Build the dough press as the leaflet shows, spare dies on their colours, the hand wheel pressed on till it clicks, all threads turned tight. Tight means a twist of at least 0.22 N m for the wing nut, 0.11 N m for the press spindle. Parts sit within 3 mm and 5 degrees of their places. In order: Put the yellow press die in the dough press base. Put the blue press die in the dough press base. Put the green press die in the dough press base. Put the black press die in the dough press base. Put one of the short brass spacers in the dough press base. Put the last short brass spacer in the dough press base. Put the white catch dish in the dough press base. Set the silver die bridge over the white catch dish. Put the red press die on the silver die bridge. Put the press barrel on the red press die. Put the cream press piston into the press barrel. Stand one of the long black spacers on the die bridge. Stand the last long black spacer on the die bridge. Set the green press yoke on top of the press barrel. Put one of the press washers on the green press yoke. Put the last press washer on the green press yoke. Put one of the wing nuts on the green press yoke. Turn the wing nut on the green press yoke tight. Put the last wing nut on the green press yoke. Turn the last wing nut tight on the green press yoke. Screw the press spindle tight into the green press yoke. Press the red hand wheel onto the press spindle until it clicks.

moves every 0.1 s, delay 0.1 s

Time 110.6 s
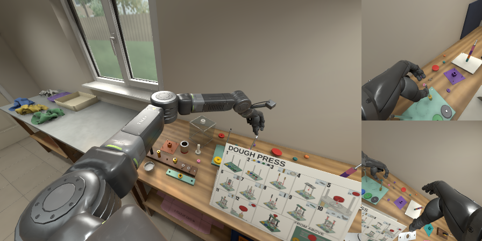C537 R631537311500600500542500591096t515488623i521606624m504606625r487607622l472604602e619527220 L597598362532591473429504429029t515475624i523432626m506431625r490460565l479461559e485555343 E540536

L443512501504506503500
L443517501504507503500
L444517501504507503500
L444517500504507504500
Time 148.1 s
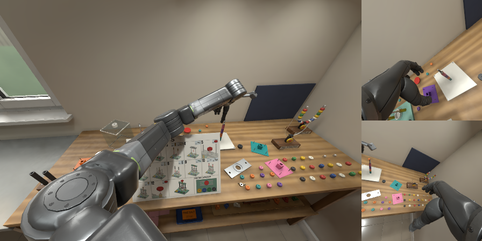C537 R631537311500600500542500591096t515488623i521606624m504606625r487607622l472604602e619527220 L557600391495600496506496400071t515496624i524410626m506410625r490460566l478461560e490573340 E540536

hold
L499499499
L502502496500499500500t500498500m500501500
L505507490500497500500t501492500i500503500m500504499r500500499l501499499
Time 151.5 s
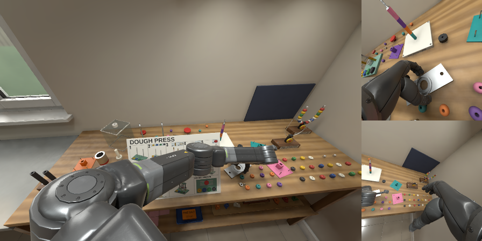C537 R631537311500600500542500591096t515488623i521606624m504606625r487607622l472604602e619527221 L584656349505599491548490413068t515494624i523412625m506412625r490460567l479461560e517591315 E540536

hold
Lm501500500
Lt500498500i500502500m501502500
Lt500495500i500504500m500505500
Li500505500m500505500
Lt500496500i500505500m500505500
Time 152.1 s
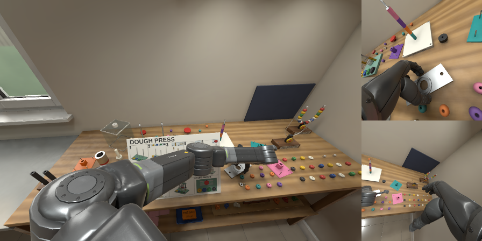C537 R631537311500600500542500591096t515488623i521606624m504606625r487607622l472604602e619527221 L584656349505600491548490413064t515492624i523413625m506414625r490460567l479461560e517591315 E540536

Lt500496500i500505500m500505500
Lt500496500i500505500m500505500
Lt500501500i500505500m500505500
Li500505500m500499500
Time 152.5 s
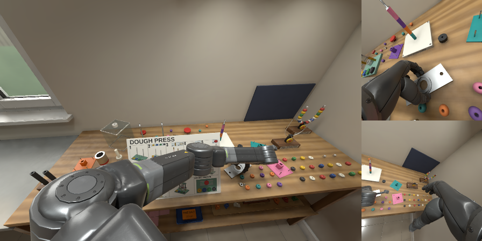C537 R631537311500600500542500591096t515488623i521606624m504606625r487607622l472604602e619527221 L584657349505599491548490413055t515489624i523418625m506419625r490460567l479461560e517591315 E540536

Li500505500m500499500
Li500501500
L499499499500501500500t500490499i500504499m500506499r500500498l500499499
Lt501478497i499509499m500511498r500500497l500500498
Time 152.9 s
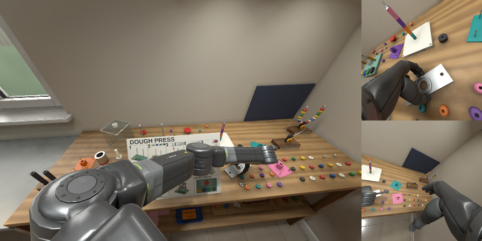C537 R631537311500600500542500591096t515488623i521606624m504606625r487607622l472604602e619527220 L584657349505599491548490413056t515491624i524421625m506419625r490460567l479461560e517591315 E540536

Lt502470495i499514498m499515497r500500497l501500497
Li499514498r500500497l501500497
Lt502470494i499516497m499516496r500500497
L498500500r500500497l500500498
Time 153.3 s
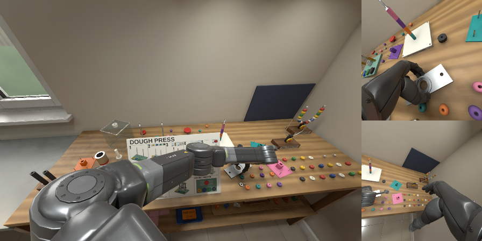C537 R631537311500600500542500591096t515488623i521606624m504606625r487607622l472604602e619527221 L584656349505599491547490412050t515487624i523422625m506422625r490460563l479461556e517591315 E540536

L497498500t502472494r500500497l500500498e500495503
L496490501t502472493i499514497m500515496l500500498e498490509
L494478508i499514498r500499497l500499498e493486515
L489465516500502500500e486484523
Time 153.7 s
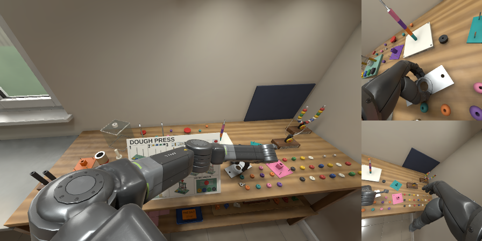C537 R631537311500600500542500591096t515488623i521606624m504606625r487607622l472604602e619527220 L583654349505599491547490412044t515484624i524426625m506425625r490460560l479461554e516590317 E540536

L483458523500503500500e481481527
L481454526500503500500t503470493i499512498m499513497r500499498l500499499
L481453527500503500500
L482454527500503500500
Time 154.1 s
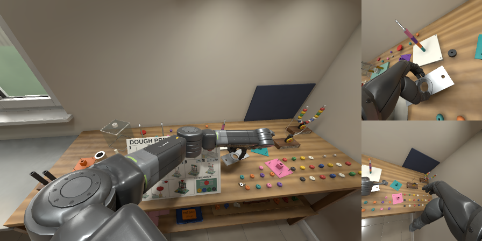C537 R631537311500600500542500591096t515488623i521606624m504606625r487607622l472604602e619527220 L578640357504599491544490411043t515484624i524426625m506425625r490459557l479460552e509582327 E540536

L482455527500503500500m500513496r499499499l500499499
L482454527500503500500
L481455526500503500500
L481455526500503500500
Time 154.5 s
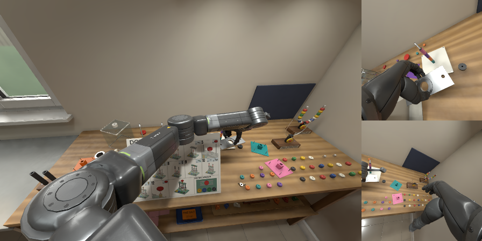C537 R631537311500600500542500591096t515488623i521606624m504606625r487607622l472604602e619527220 L571620369504599491540490409043t515484625i524426626m507425625r490458556l478458551e501574334 E540536

L482456525500502500500
L482456525500502500500e490473509
L485462522500502500500
L488470517500502500500
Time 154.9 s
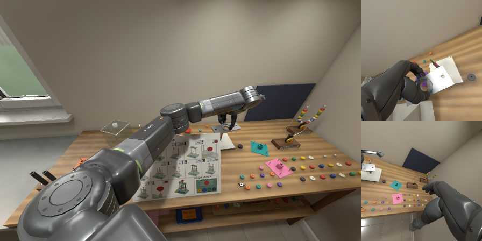C537 R631537311500600500542500591096t515488623i521606624m504606625r487607622l472604602e619527220 L564603380503599490537490408043t515484625i524426626m507425625r490458556l478458551e496565339 E540536

L492480510
hold
hold
Lt504471492i498513497r500499500
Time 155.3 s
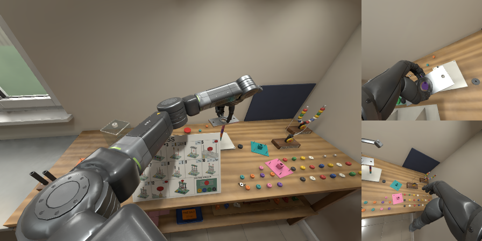C537 R631537311500600500542500591096t515488623i521606624m504606625r487607622l472604602e619527220 L561597384503599490535489407043t515484625i524426626m507425625r490458556l478458551e494560340 E540536

hold
L499498499
hold
hold
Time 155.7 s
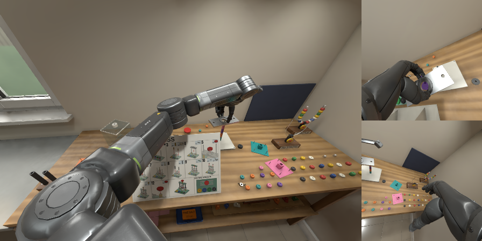C537 R631537311500600500542500591096t515488623i521606624m504606625r487607622l472604602e619527220 L561597384503599490535490407043t516484625i523426625m507425625r490457556l478458551e494560340 E540536

L498497499
hold
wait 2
B499501500
B493507500
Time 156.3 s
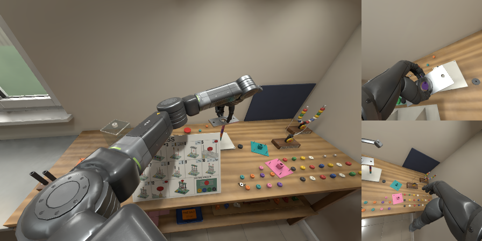C537 R631537311500600500542500591096t515488623i521606624m504606625r487607622l472604602e619527220 L561596384503599490535490407043t516484625i523426625m507425625r490457556l478458551e494560340 E540536

B485515500
B476524500
B468531500
B462537501
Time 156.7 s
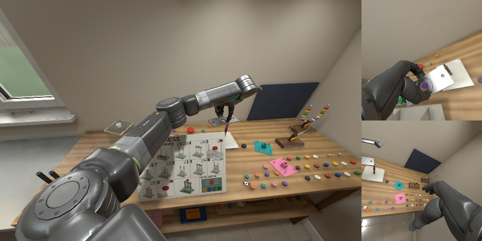C537 R630537310500600500542500591096t515488623i521606624m504606625r487607622l472604602e619527220 L560597383503599490536490407043t516484625i523426625m507425625r490457556l478458551e493560340 E540536

B457542501
B454545500
B453547500
L500499500 B454546500
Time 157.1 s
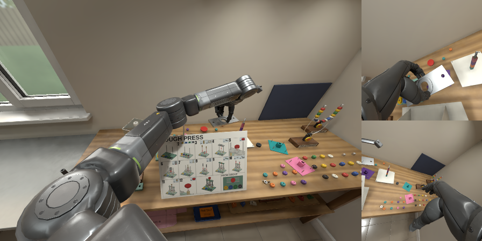C537 R631536310500600500542500591096t515488623i521606624m504606625r487607622l472604602e622527220 L561596383503599490535490407043t516484625i523426625m507425625r490457556l478458551e497560340 E540536

B454545501
B458541500
B463536500
B469530500
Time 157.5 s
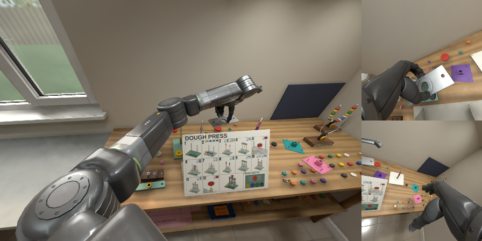C537 R631536311501600500542500591096t515488623i521606624m504606625r487607622l472604602e623527220 L561596384504599490535489407043t516484625i523426625m507425625r490457556l478458551e498560340 E540536

B476524501
B485516500
L502498499 B493507500
hold
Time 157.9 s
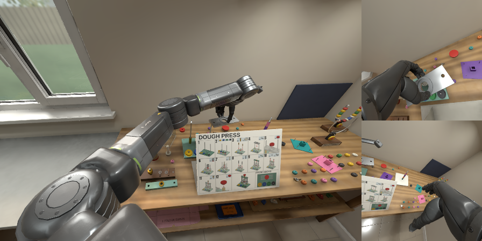C537 R632536311501600500542500591096t515488623i521606624m504606625r487607622l472604602e621527221 L562596384504599490535489407043t516484625i523426625m507425625r490457556l478458551e497560340 E540536

hold
hold
hold
hold
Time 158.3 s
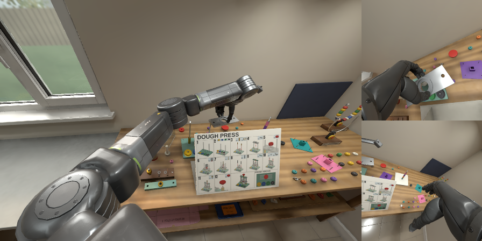C537 R631537311500600500542500591096t515488623i521606624m504606625r487607622l472604602e618527220 L561597384503599490535490407043t516484625i523426625m507425625r490457556l478458551e493560340 E540536

hold
hold
hold
hold
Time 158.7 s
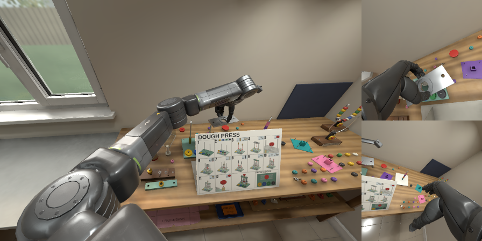C537 R631536311500600500542500591096t515488623i521606624m504606625r487607622l472604602e619527220 L561596384503599490535490407043t516484625i523426625m507425625r490457556l478458551e494560340 E540536

hold
L490498503499502500500
L480499508499505499500
L472500513498506498500
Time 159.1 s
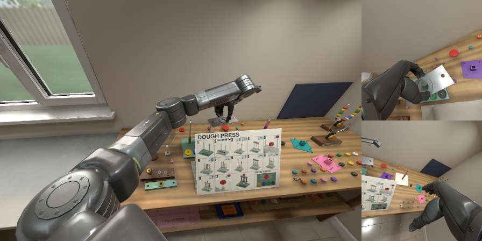C537 R631537311500600500542500591096t515488623i521606624m504606625r487607622l472604602e619527220 L559597385503599489534489407043t516484625i523426625m507425625r490457556l478458551e492560340 E540536

L471500513498507498500
L471500514497507499500
L471500513497507499500
L472500513498507499500
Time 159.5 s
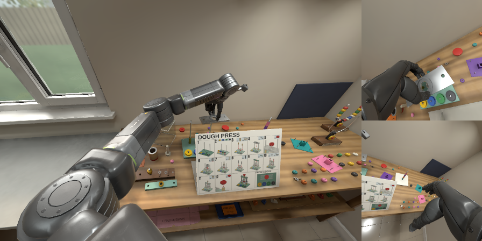C537 R631536311500600500542500591096t515488623i521606624m504606625r487607622l472604602e619527220 L548597390504599486524485404043t516484625i523426625m507425625r490457556l478458551e481562344 E540536

L472500513498507499500
L472501513498507499500
L474502511498506498500e475501502
L482505507499504499500e483501501
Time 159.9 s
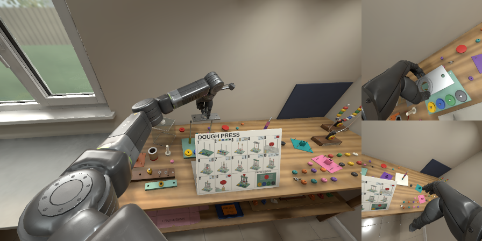C537 R631536311500600500542500591096t515488623i521606624m504606625r487607622l472604602e619527220 L537598396504598482514482403043t516484625i523426625m507425625r490457556l478458551e470564346 E540536

L491508503e492502500
L498506500500501500500
hold
hold
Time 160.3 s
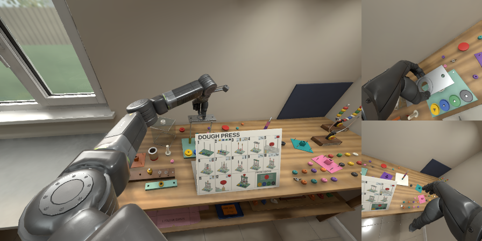C537 R631537311500600500542500591096t515488623i521606624m504606625r487607622l472604602e619527220 L533602397504598482512481402043t516484625i523426625m507425625r490457556l478458551e465565346 E540536

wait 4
L500497498
hold
hold
L500498498
Lt502471492i499513497
hold
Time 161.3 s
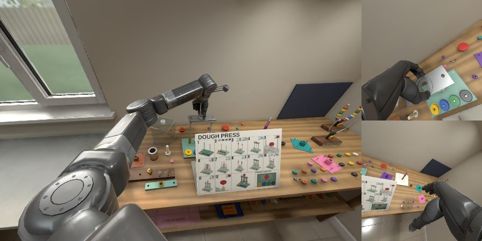C537 R631536311500600500542500591096t515488623i521606624m504606625r487607622l472604602e619527220 L533601397504598482512481402043t516484625i523426625m507425625r490457556l478458551e464565346 E540536

hold
L500499499
L501500499501500501500
hold
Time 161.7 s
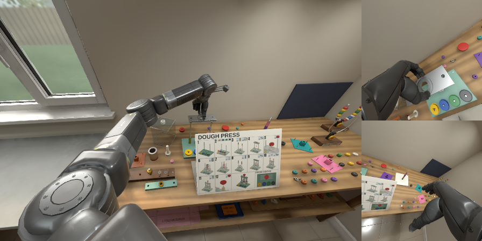C537 R631536311500600500542500591096t515488623i521606624m504606625r487607622l472604602e619527220 L534602397504598482512481402043t515484624i524426625m507425625r490457556l478458551e464565346 E540536

L500501498
L499502498
L499504498
L499503499
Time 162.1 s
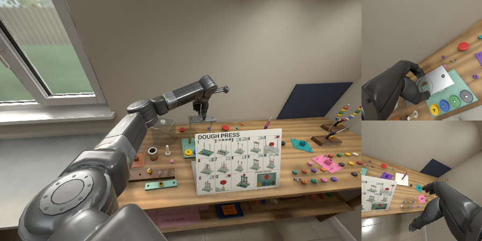C537 R631537311500600500542500591096t515488623i521606624m504606625r487607622l472604602e619527220 L534603397503598483512482402043t515484624i524426625m507425625r490457556l478458551e465565346 E540536

L500503499
L500503499
L500503498
L499503498
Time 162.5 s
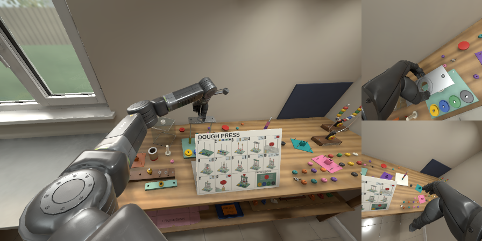C537 R631536311500600500542500591096t515488623i521606624m504606625r487607622l472604602e619527220 L534605397503598482512482402043t515484624i524426625m507425625r490457556l478458551e465566346 E540536

L499503499
L500504499
L500503499
L500503498
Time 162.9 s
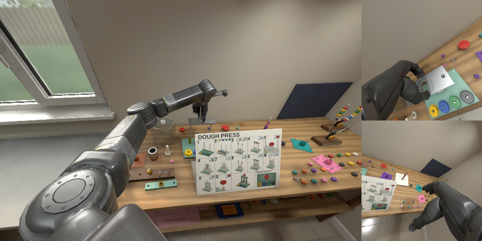C537 R631536311500600500542500591096t515488623i521606624m504606625r487607622l472604602e619527220 L534607397503598482512482402043t515484624i524426625m507425625r490457556l478458551e464567346 E540536

L500502498
hold
hold
hold
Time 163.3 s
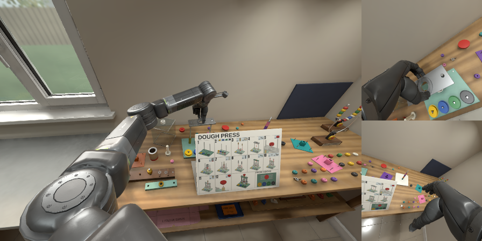C537 R631536311500600500542500591096t515488623i521606624m504606625r487607622l472604602e619527220 L534609397503598482512482402043t515484624i524426625m507425625r490457556l478458551e464568346 E540536

L500507499
L500516499
L499525498
L499527499
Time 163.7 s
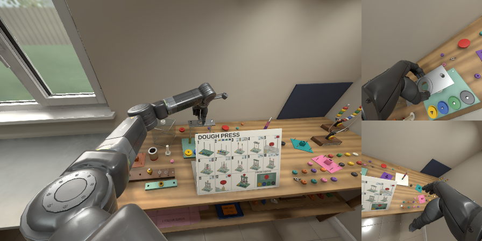C537 R631536311500600500542500591096t515488623i521606624m504606625r487607622l472604602e619527220 L534612397503598482512482402043t516484624i524426625m507425625r490457556l478458551e464570345 E540536

L499528499i499512498m499512497
L500528499
L500529498
L500528498e501510497
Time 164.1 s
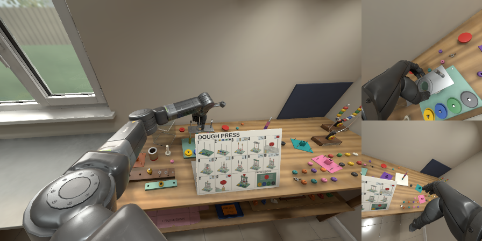C537 R631536311500600500542500591096t515488623i521606624m504606625r487607622l472604602e619527220 L534624397503598482512482402044t516484624i524425625m506425625r490457556l478458551e464575344 E540536

L500527499e502509497
L500524499e503509497
L500518499e504507498
L499510499
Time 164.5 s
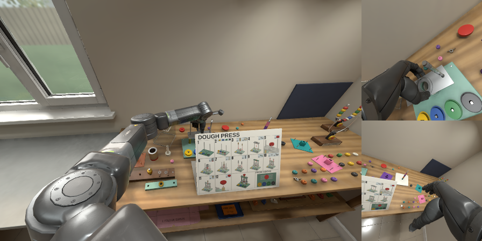C537 R631536311500600500542500591096t515488623i521606624m504606625r487607622l472604602e619527220 L534636397503598482512482402044t516483624i524425625m506425626r490457556l478458551e465579343 E540536

L500503499
L499500498
hold
hold
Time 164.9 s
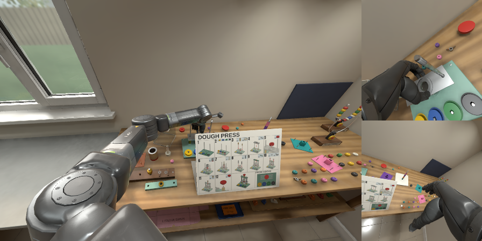C537 R631536311500600500542500591096t515488623i521606624m504606625r487607622l472604602e619527220 L534639397503598482512482402044t515483624i524425625m506425626r490457556l478458551e465580343 E540536

L500498499
L500499499t503475494i499511498m499511497
Lt501489498i500505499m500505499
Lt500501500i500499500m500499500
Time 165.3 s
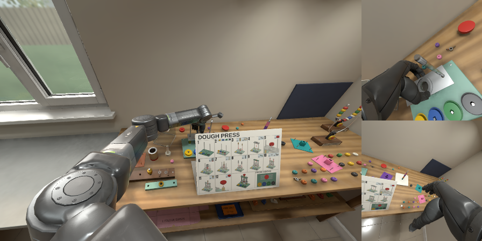C537 R631536311500600500542500591096t515488623i521606624m504606625r487607622l472604602e619527220 L534639397503598482512482402044t515483624i524425625m506425626r490457556l478458551e465580343 E540536

L500500499t500501500
Lt500502500i500498500m500498500
Lt500502500i500497500m500498500
Lt500505500i500495500m500496500
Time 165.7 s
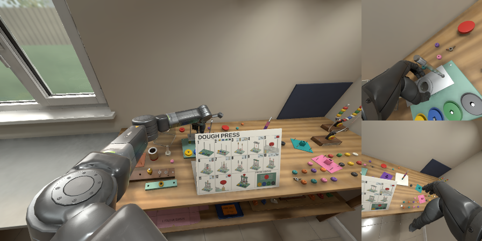C537 R631536311500600500542500591096t515488623i521606624m504606625r487607622l472604602e619527220 L534639397503598482512482402048t516485624i524423625m506423626r490457556l478458551e465580343 E540536

Lt500510500i500491500m500491500r500500503l500500503
L499498499t500513500i500490500m500489500r500502506l501502505
L499491499t499511500m500493500r500501504l500501503
L499480499t500503500r500502505l501502504
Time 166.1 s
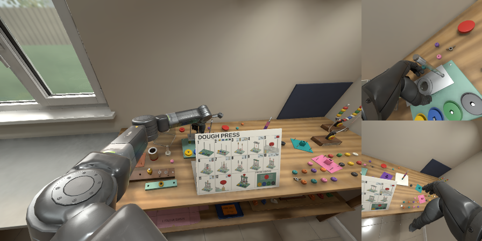C537 R631537311500600500542500591096t515488623i521606624m504606625r487607622l472604602e619527220 L534640397503598482512482402069t515497624i524413626m506412626r490458560l478460555e465580343 E540536

L498465501t500498500r500501504l501501504
L496455504501502500500t500496500r500502503l501501503
L491450510502504501500r500500502l500500502
L485452515503506503500
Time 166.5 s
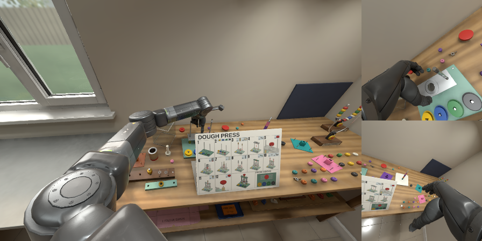C537 R631536311500600500542500591096t515488623i521606624m504606625r487607622l472604602e619527220 L533625399503599483510483402070t515496624i524411626m506411626r490460565l479461559e463576344 E540536

L479457523504508504500r500500501
L474462529505510505500e490479503
L470471533505511505500
L468477535506512505500
